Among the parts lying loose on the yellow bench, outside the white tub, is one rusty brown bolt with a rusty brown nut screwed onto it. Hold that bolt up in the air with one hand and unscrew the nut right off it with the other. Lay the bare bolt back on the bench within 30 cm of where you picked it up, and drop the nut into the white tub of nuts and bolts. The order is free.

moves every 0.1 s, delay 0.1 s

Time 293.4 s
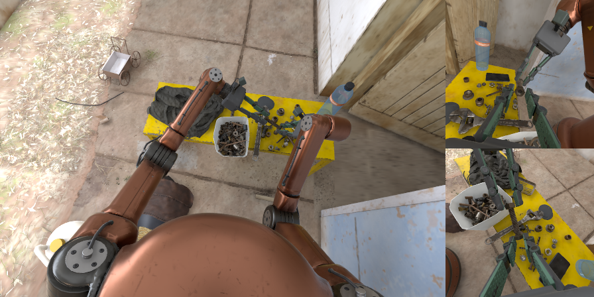C568 R565704353468585542547476585020e552694259 L544697363583543466457512411031e448669306

L500500499569536471500
L500499500569536471500
L500499500569536471500
L500499500569535471500
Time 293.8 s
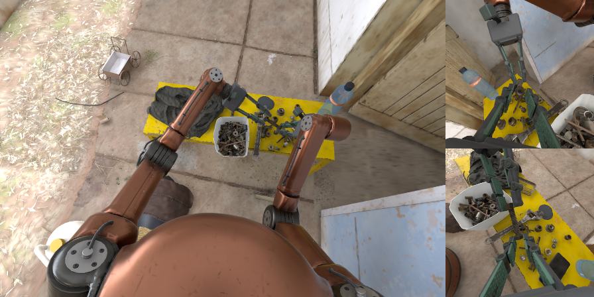C568 R565704353468585542547476585020e552694259 L544697363583543466446576465031e448669306

L500499500569536471500
L500500499569536471500
L500500500569536471500
L500500500568536471500
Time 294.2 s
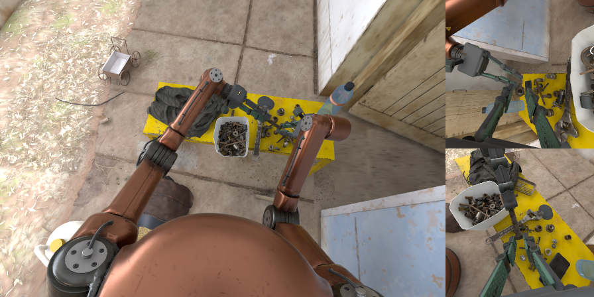C568 R565704353468585542547476585020e552694259 L544697363583543466473586544031e448669306

L500499500568536471500
L500499500569536471500
L500499499569536471500
L500499499569536471500
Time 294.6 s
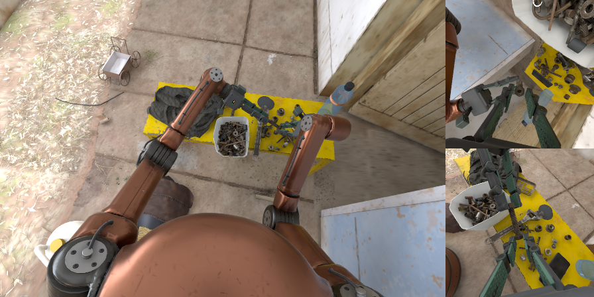C568 R565704353468585542547476585020e552694259 L544697363583543465520534592031e448669306

L499499499569536471500
L500499500569536471500
L500499500569536471500
L500500500568536471500
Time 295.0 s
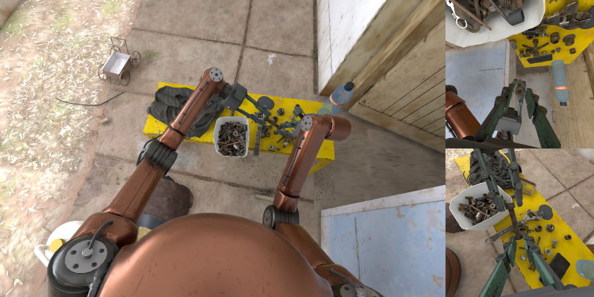C568 R565704353468585542547476585020e552694259 L544697363583544465553458574031e447669306

L500500500565534472500
L500500500548525479500
L500500500529515487500
hold
